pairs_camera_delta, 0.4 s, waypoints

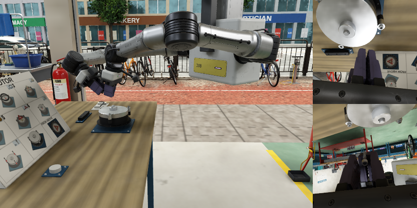R -238 -62 1024, 72 70 -3, 30 -26 92, 21. L -202 -47 1016, -24 91 34, -30 27 -92, 3. Base. Camera 399, -1 -96 -27

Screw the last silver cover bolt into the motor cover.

R: position x=+0 y=-1 z=+0 rotation rx=+0.0 ry=-0.2 rz=+0.0 grip=-21 | L: position x=-1 y=+0 z=+0 grip=-3 | base forward=+0 left=+0 turn_left=+0.0
